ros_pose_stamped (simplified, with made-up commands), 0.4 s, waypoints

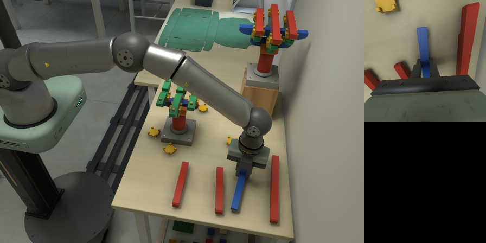R 742 -30 773, 0 0 -100, 99 -13 0, 19. Base. Camera 658 -592 1524, -14 70 -70, 98 20 1
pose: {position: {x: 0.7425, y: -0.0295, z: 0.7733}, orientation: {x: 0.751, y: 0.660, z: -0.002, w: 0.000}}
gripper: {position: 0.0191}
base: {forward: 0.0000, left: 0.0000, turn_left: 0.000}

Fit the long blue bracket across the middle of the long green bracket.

pose: {position: {x: 0.7057, y: 0.0024, z: 0.8927}, orientation: {x: 0.595, y: 0.804, z: 0.000, w: 0.001}}
gripper: {position: 0.0005}
base: {forward: 0.0000, left: 0.0001, turn_left: 0.000}
